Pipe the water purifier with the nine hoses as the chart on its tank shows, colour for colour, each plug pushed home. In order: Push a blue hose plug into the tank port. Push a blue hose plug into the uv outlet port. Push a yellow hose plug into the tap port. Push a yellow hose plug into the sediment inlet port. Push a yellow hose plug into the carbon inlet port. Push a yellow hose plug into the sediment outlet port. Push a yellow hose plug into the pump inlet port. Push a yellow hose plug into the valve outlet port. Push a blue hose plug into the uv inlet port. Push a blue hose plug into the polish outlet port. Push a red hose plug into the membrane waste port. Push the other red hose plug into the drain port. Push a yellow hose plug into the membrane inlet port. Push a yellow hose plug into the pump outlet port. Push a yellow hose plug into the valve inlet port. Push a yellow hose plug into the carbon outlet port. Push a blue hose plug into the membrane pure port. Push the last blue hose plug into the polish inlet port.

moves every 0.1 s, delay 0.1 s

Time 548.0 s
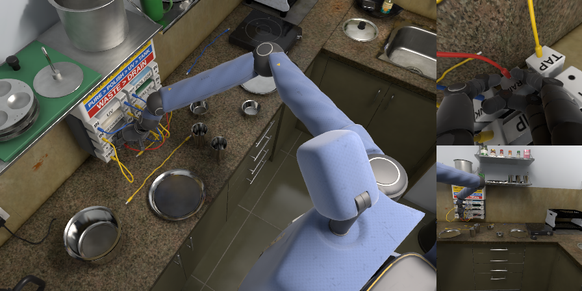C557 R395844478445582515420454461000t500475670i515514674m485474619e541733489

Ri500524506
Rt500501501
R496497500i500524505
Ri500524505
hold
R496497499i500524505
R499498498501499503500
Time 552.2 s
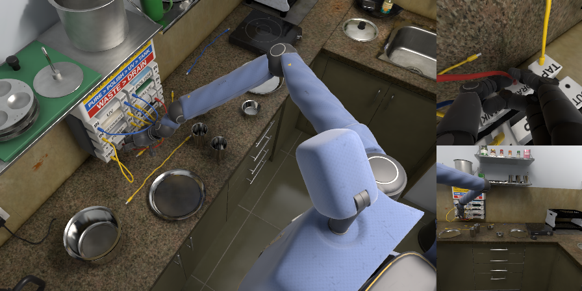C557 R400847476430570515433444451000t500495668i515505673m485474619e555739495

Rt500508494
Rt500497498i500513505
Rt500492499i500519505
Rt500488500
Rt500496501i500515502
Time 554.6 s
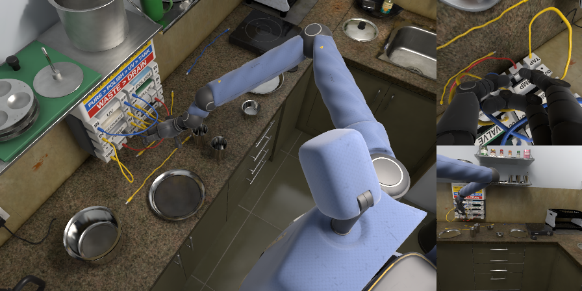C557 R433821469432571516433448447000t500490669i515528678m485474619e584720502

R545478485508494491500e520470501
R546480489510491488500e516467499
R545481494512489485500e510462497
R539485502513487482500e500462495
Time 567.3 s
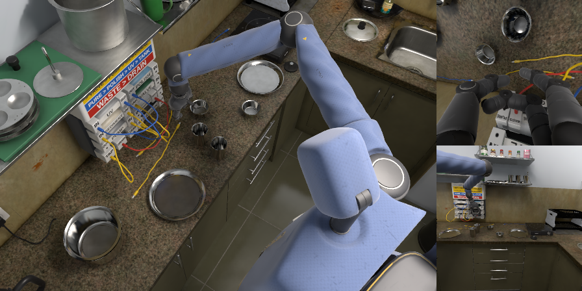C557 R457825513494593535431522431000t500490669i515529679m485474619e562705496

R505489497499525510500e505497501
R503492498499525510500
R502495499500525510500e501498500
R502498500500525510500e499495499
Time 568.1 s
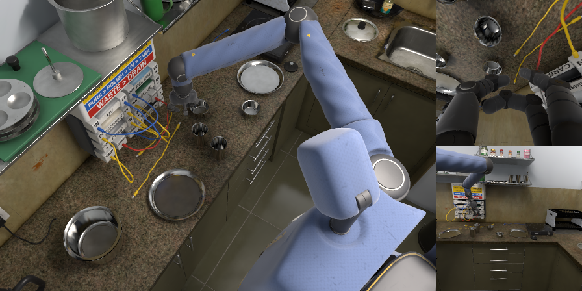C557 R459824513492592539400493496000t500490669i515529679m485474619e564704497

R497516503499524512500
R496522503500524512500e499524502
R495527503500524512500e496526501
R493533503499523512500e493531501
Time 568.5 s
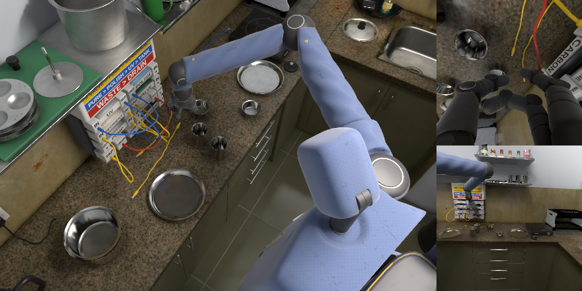C557 R457833516491591541408477531000t500490669i515529679m485474619e563713498

R492539504499522511500e492535500
R491544505500520510500e490537498
R490545506500518510500e492540497
R491541505500514508500e494542496
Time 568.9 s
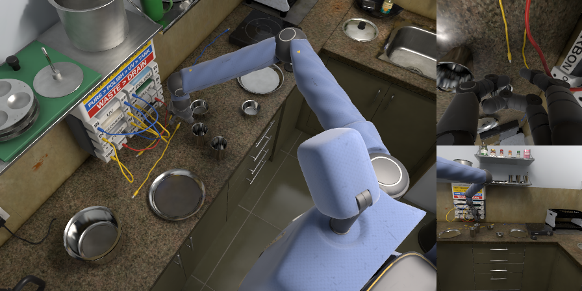C557 R453851518490590542426465557000t500490669i515529679m485474619e559728497

R493537504500511506500
R494529503500508505500
R495525502500506504500
R496515501
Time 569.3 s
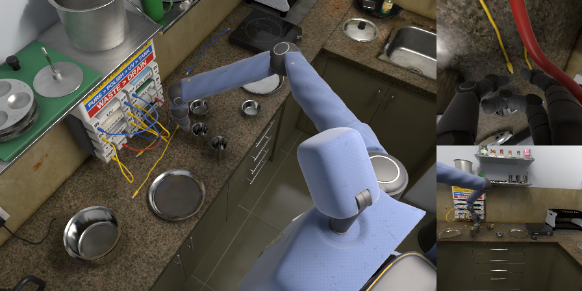C557 R451865521490590543437461567000t500490669i515529679m485474619e557740495

R497508499500502501500
R499503499
hold
hold
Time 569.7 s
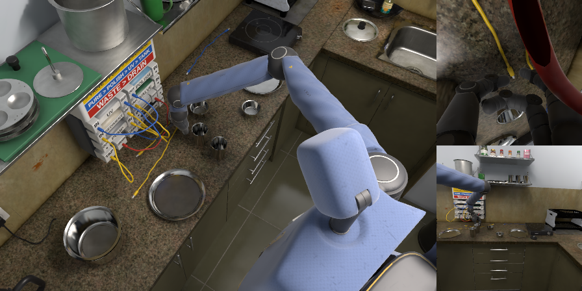C557 R450868521490590543438461568000t500490669i515529679m485474619e556742494

hold
R500503501501500501500
R499508503502500501500
R499513504502500501500
R499513503e498508498
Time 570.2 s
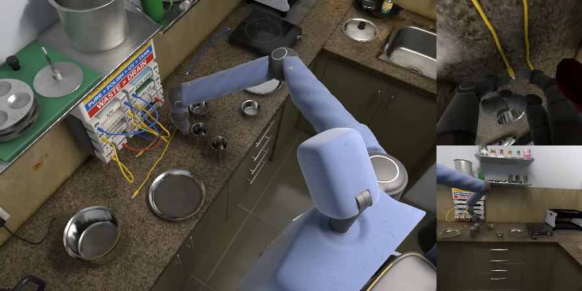C557 R450871522489589544439459568000t500490669i515529679m485474619e556745494

R501511502501500501500
R501506501
R501502500
Rt500501498
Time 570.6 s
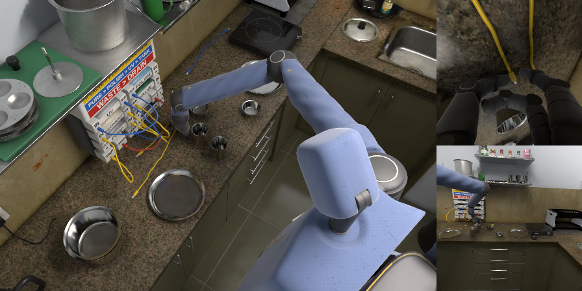C557 R450875524488588545439458567000t500491669i515529679m485474619e556746494

Rt500501497
Rt500498497
Rt500497497
Rt500498497
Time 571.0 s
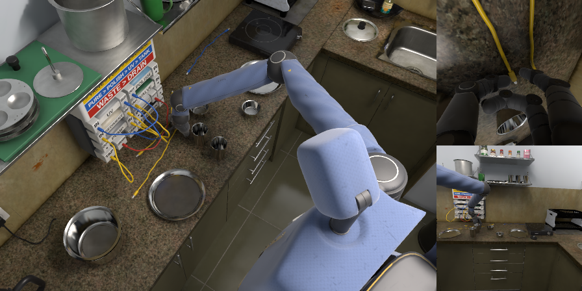C557 R450875524488589545439458567000t500491665i515529679m485474619e556746494

Rt500498499i500484498
Rt500502502i500482497
Rt500502504i500482497
Rt500501504i500482495
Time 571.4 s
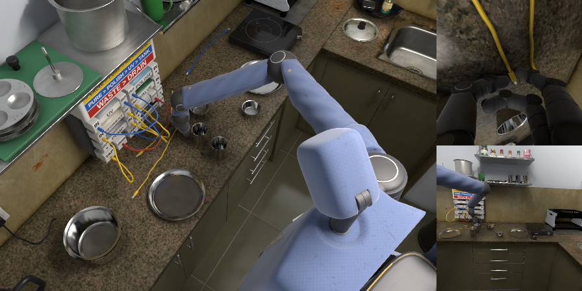C557 R450875524488588545439457567000t500490665i515518677m485474619e556746494

Rt500501503i500481494
Rt500503500i500481493
Rt500507496i500484493
Rt500507494
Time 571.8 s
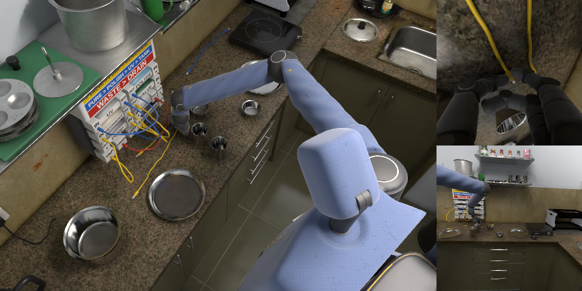C557 R450874524488588545440457567000t500489670i515511677m485474619e557746494

hold
hold
Rt500509494i500504498
Rt500511493i500510498
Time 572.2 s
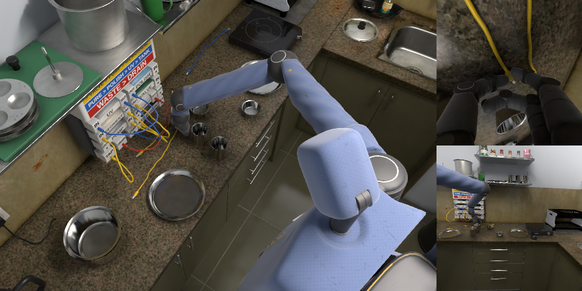C557 R450875524488588545440457567000t500488668i515511676m485474619e557746494

Rt500512493i500510498
Rt500510493i500510497
Rt500505495i500512498
Rt500499498i500513500
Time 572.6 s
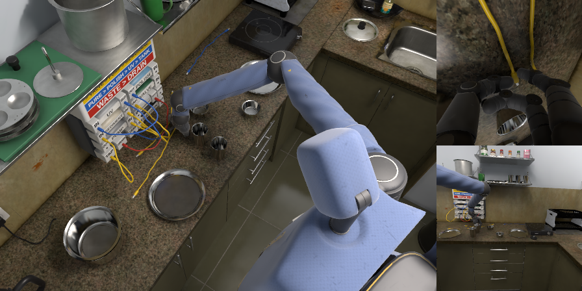C557 R450875524488588545439458567000t500499661i515527674m485474619e556746494

Rt500492503i500510503
Rt500491507i500498504
Rt500494507i500492503
Rt500497505i500490502
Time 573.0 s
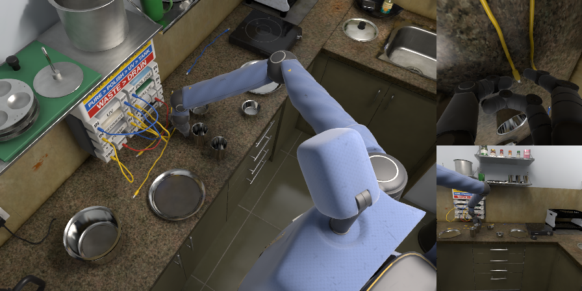C557 R450875524488588545439458567000t500492665i515535677m485474619e556746494

Rt500499503
Rt500500501
Rt500501498
Rt500501496
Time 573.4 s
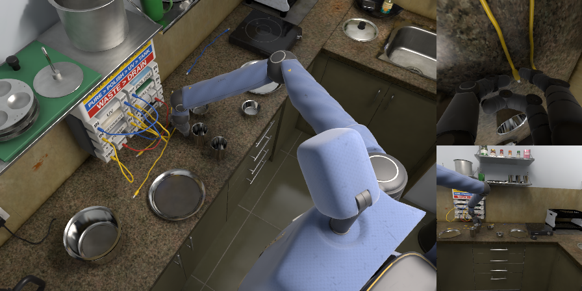C557 R450875524488589545439458567000t500491668i515527678m485474619e556746494

R500500499t500499497
R500500499t500500499i500499500
Rt500499503i500498500
Rt500500503i500497499
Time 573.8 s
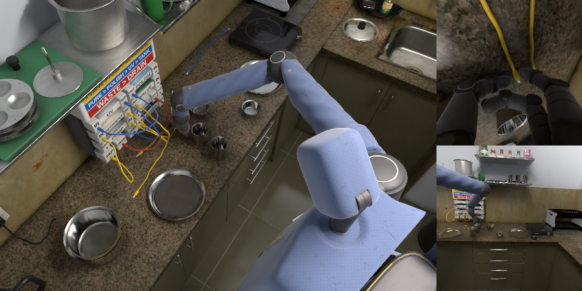C557 R450876524488589545439458567000t500492665i515527678m485474619e556746494

hold
Rt500501501
Rt500501499i500501500
R500499499t500501497
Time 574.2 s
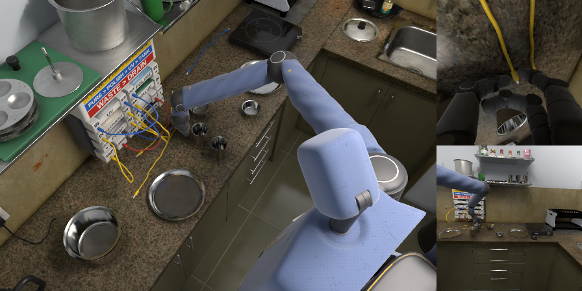C557 R450875524488589545439458567000t500493667i515525677m485474619e556746494

Rt500499497
Rt500497497
Rt500498499
hold
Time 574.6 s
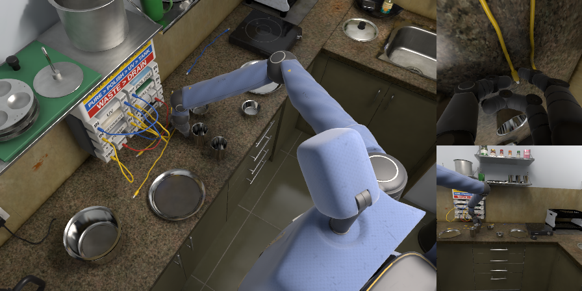C557 R450876524488589545439458567000t500492663i515526677m485474619e556747494

Rt500500501
Rt500500504
R500498499t500499505
Rt500500504
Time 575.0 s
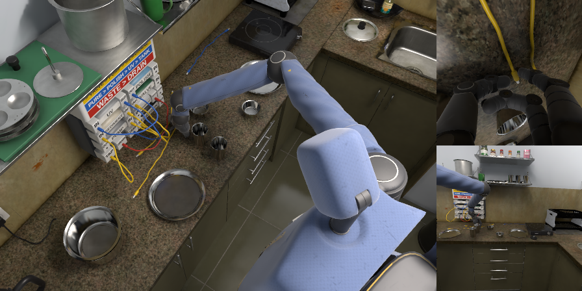C557 R450875524488589545439458567000t500491667i515526677m485474619e556746494

R500498499t500501502
Rt500503499
Rt500503496
Rt500500498
Rt500498501i500496501
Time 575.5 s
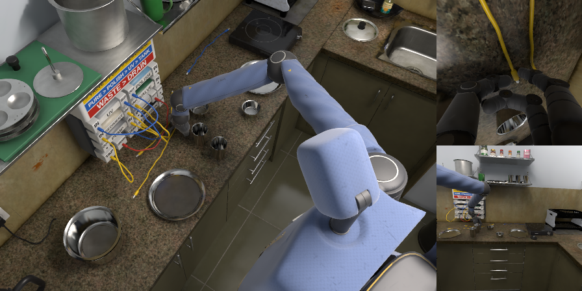C557 R450875524488589545439458567000t500494666i515526677m485474619e556746494

Rt500497503i500484498
Rt500497503i500483497
Ri500482496
Rt500499500i500482494
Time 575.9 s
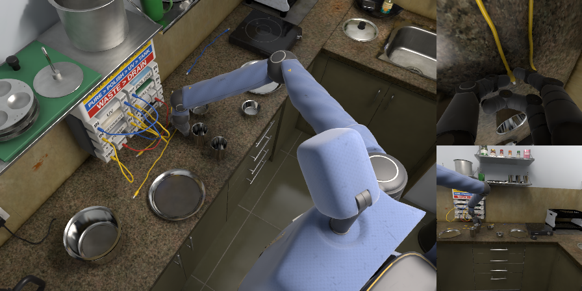C557 R450875524488588545439457567000t500490669i515514677m485474619e556746494

Rt500503496i500481493
Rt500502496i500480491
Rt500504496i500479490
Rt500507495i500479489
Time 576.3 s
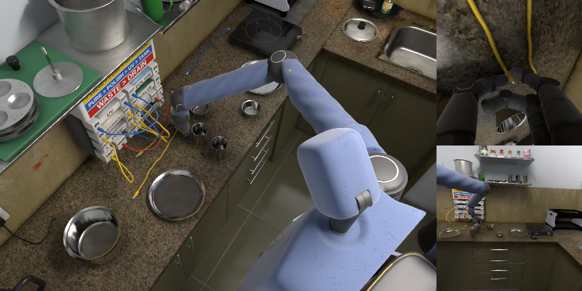C557 R450874524488588545440457567000t500486669i515509675m485474619e557746494

Rt500511493i500479488
Rt500515492
Rt500519490
Rt500523488i500480490
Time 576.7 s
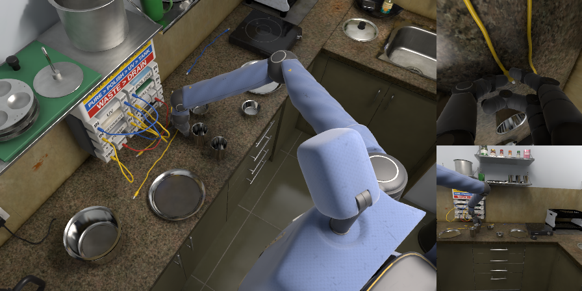C557 R450875524488588545440457567000t500487668i515509674m485474619e557746494

Rt500525487i500481491
R500497497t500525487
R500492497i500481492
R500484494500500501500
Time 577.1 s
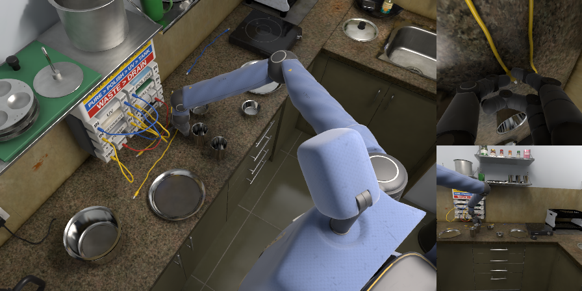C557 R450874523488588545439458567000t500492670i515513676m485474619e557746494

R500476490499499502500e507489504
R501470487499498502500e511484506
R501467486499498503500e515484507
R502465484498498504500e518485507
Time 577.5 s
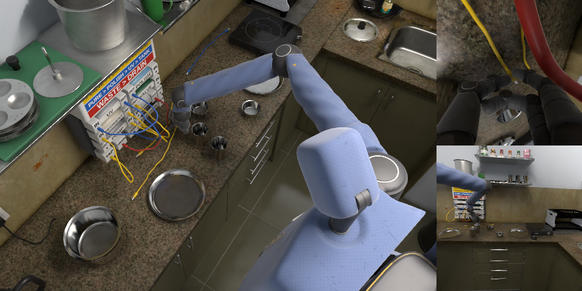C557 R450863519484588544439456566000t500493670i515514677m485474619e562739496

R501460482498497504500e519483507
R502454479498497505500e523480508
R503451476497496506500e527478508
R504447475497496507500e530479507
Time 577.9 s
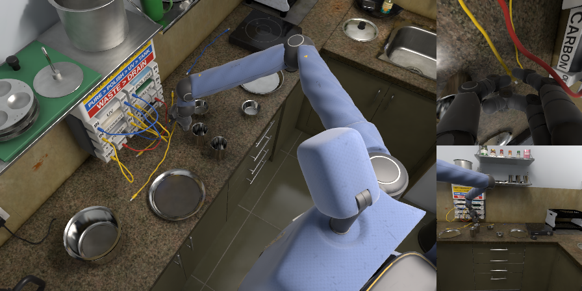C557 R451845511475588540440453565000t500493670i515514677m485474619e572730500

R504447474498496507500e530482507
R503449473497496508500e530482506
R502450474497495508500e530482504
R502450473497495508500e529485504
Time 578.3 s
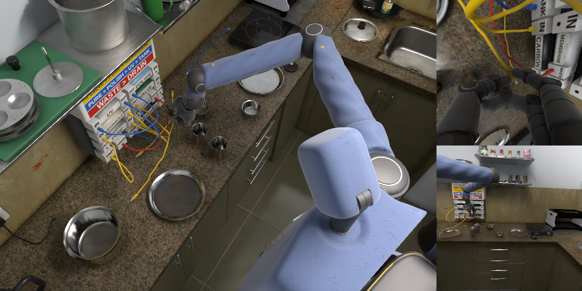C557 R452824500463586535441448563000t500493670i515514677m485474619e584722502

R502449471497495509500e531488503
R500451470497495510500e530488502
R499452470498494511500
R495452469497493512500
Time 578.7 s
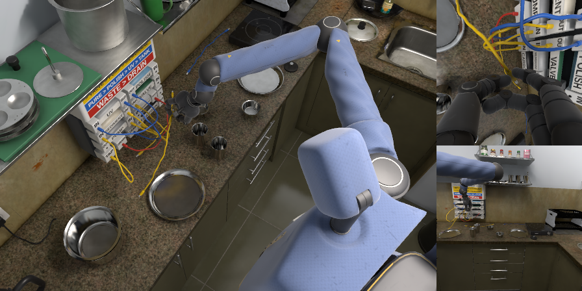C557 R452803488448580530445442560000t500493670i515514677m485474619e596716503

R494455468497493513500
R490459468497493514500e528504500
R486461465498492516500e526508500
R482465465498492517500e525514500
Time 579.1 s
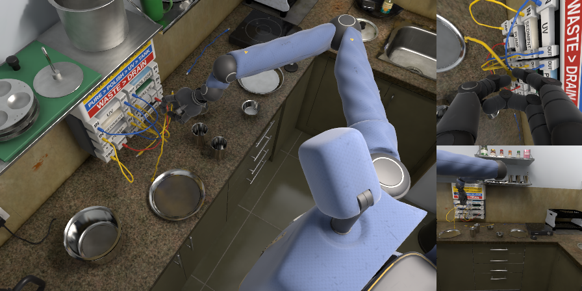C557 R448785475431569521451434557000t500493670i515514677m485474619e605716503

R479469464498491519500e522523500
R475474464498491520500e518531500
R472481464498491521500e512541499
R470481467498492522500e507541498
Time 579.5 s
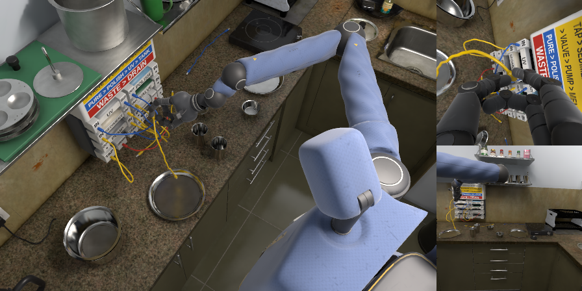C557 R438774460413549511463424553000t500493670i515514677m485474619e609725503

R472487470499493521500
R475489474500494518500
R479493479500495515500
R482496483500496513500
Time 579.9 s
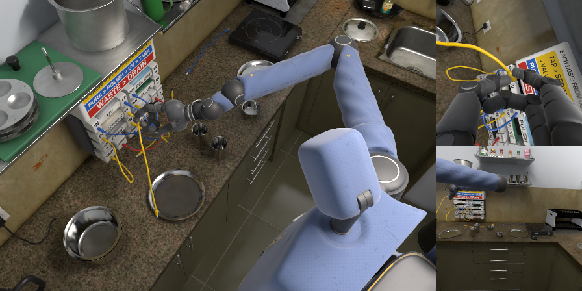C557 R427769449404527503478417551000t500493670i515514677m485474619e607740502

R483499485500497512500e493529496
R486500488500498509500e493524496
R490501491500498506500e495520496
R494500495500499504500e500513498
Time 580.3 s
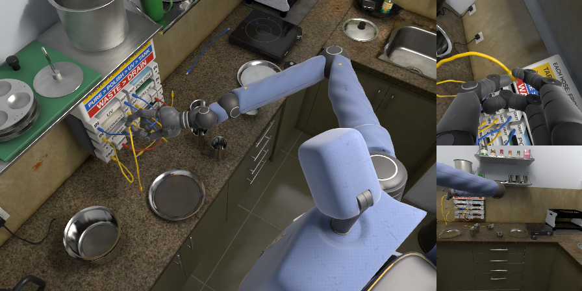C557 R422768445401515499486415550000t500493670i515514677m485474619e603749500

Re501506499
hold
hold
hold
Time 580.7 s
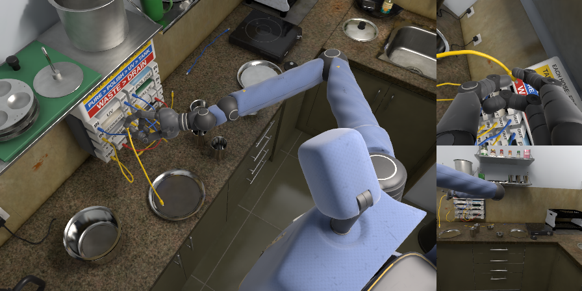C557 R421768445401513499488415551000t500493670i515514677m485474619e603751500

hold
hold
R499500497
hold
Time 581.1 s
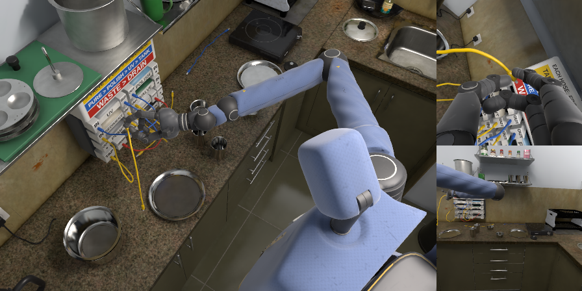C557 R421768444401513499488415551000t500493670i515514677m485474619e602751500

hold
hold
hold
hold
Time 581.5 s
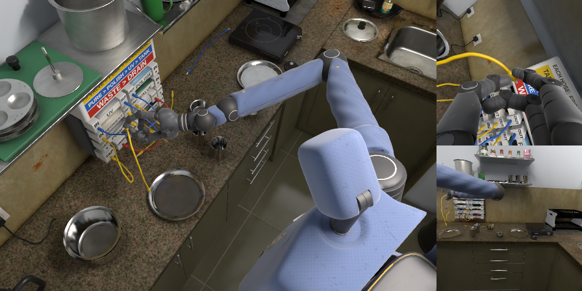C557 R421769444401513499488415551000t500493670i515514677m485474619e602751500

hold
hold
hold
hold
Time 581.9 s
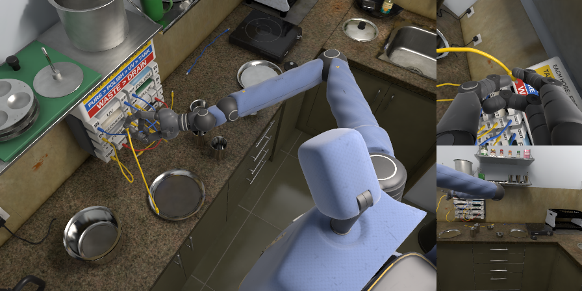C557 R421769444401513499488415551000t500493670i515514677m485474619e602751500

hold
hold
hold
hold
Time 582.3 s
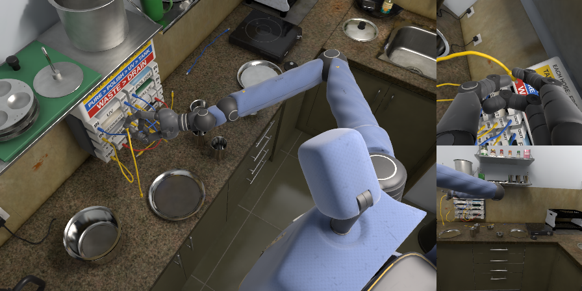C557 R421769444401513499488415551000t500493670i515514677m485474619e602751500

hold
hold
hold
hold
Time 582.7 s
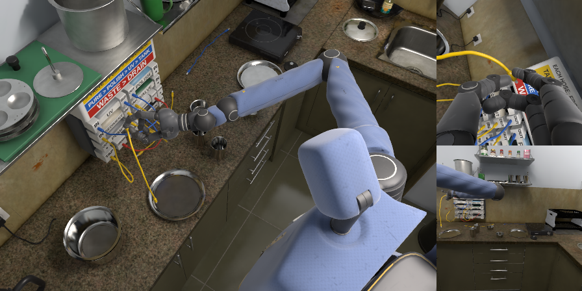C557 R421769444401513499488415551000t500493670i515514677m485474619e602751500

hold
hold
hold
hold
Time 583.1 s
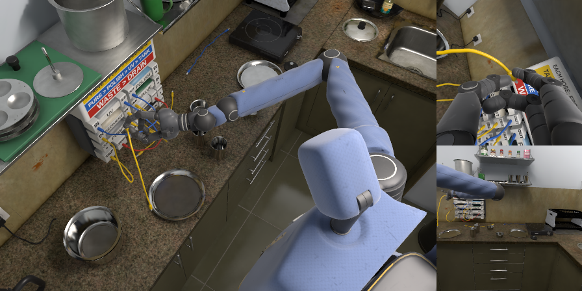C557 R421769444401513499488415551000t500493670i515514677m485474619e602751500

hold
hold
hold
hold
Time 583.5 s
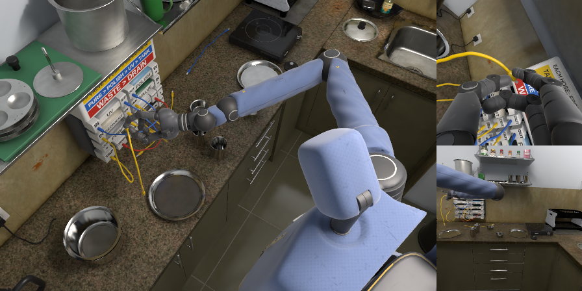C557 R421769444401513499488415551000t500493670i515514677m485474619e602751500

hold
hold
hold
hold
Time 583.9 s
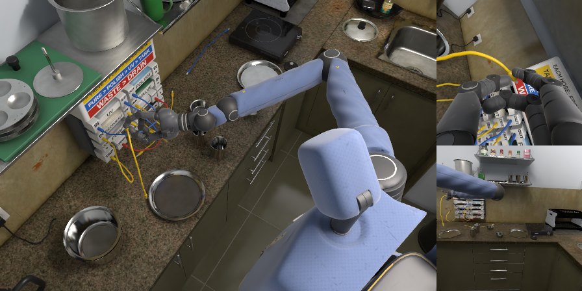C557 R421769444401513499488415551000t500493670i515514677m485474619e602751500

hold
hold
hold
hold
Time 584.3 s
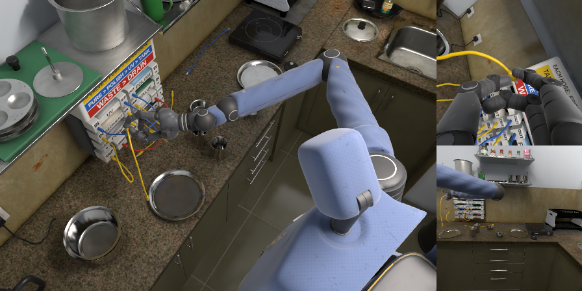C557 R421769444401513499488415551000t500493670i515514677m485474619e602751500

hold
hold
hold
R500499498
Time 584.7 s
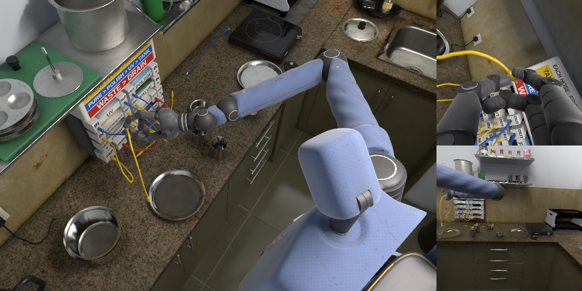C557 R421769444401513499488415551000t500493670i515514677m485474619e602751500

R502503500
R504508502
R508515506500499500500
R513519512500498499500e521503498
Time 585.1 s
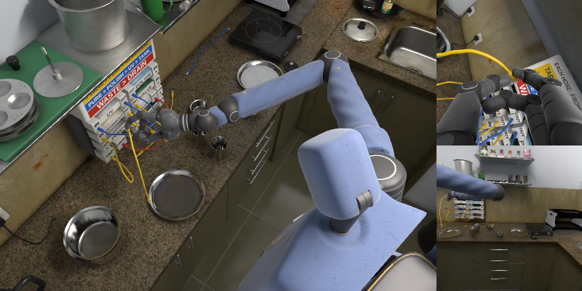C557 R422772446401514499488415550000t500493670i515514677m485474619e605753500

R520522521501496498500e532497499
R526522527502494498500e539494498
R530521532502493498500e543492497
R531517536502492498500e542489496
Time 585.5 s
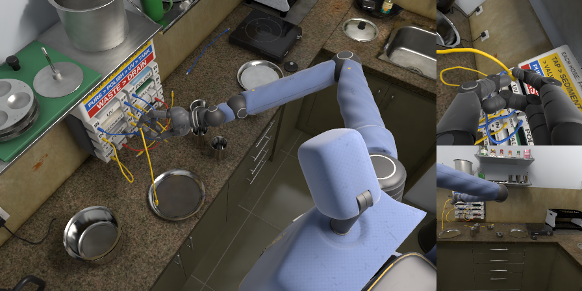C557 R433782457402516492482414548000t500493670i515514677m485474619e620751499

R530515536502491497500e539487496
R530514537502490497500e535485496
R529515538502489498500e530487496
R528517537501489499500
